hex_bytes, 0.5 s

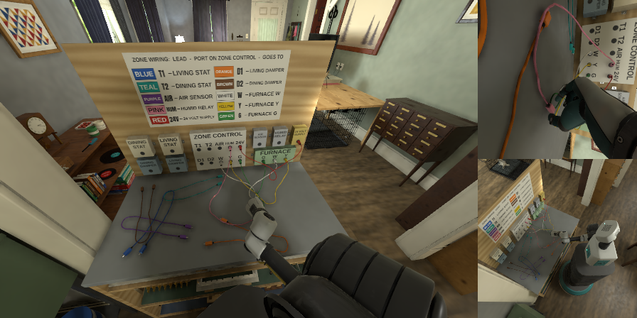R 101 680 446, 49 73 47, -69 1 72, 18, tips 15 24 124, 15 70 125, 6 44 74, -10 40 66, -21 39 60. Base. Head -38 39. Camera 1554, 0 63 77, 100 0 0

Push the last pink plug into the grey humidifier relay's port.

83D804879800800800D2C800800800800800800800800800800800800800800800800800800800800
